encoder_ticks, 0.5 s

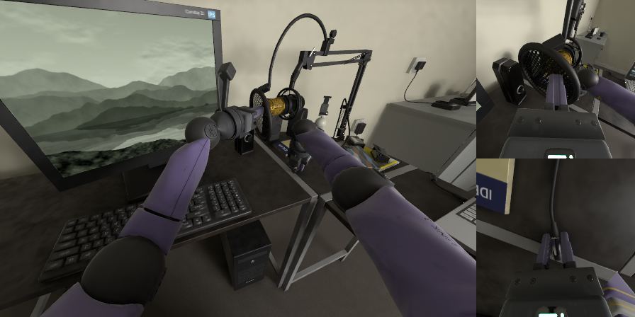R joints 89 34 -52 32 -138 80 55, 544 -383 16, 23 -30 -93, -87 -49 -6, 16. L joints 80 -19 -29 55 57 -35 151, 542 -207 236, 51 -86 0, -86 -51 0, 0. Torso joints 170. Camera 172 -30 368, 78 -26 -57, -32 -95 0
3059,2432,1461,2412,479,2954,2669,16,2959,1830,1720,2677,2696,1648,3768,0,170

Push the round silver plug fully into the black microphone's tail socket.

2906,2656,1590,2859,517,2865,2970,0,2958,1830,1719,2683,2691,1647,3774,1,170
